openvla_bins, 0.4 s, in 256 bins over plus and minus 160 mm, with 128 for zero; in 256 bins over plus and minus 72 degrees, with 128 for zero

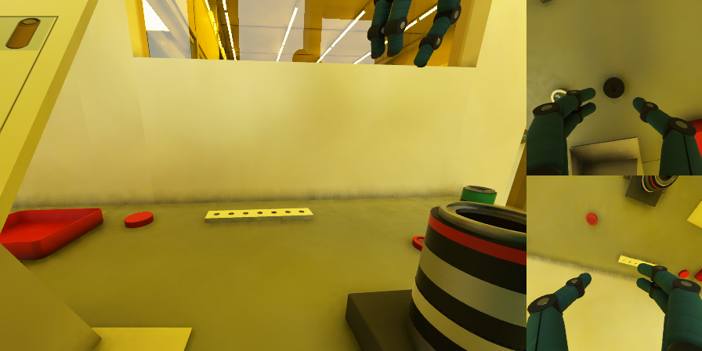R 197 -174 241, -10 90 43, -91 9 -39, 64, tips 0 -41 146, 12 40 146, -12 40 147. L -645 91 134, 0 98 22, 26 -21 94, 52, tips 0 35 146, 12 -34 146, -12 -34 146. Base. Camera 193, 0 -98 -22

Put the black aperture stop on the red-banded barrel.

128 128 128 128 128 128 132 128 128 128 128 128 128 128 128 128 127 140 131 127 125 127 113 128 128 128 128 128 128 128 128 128 128 128 128
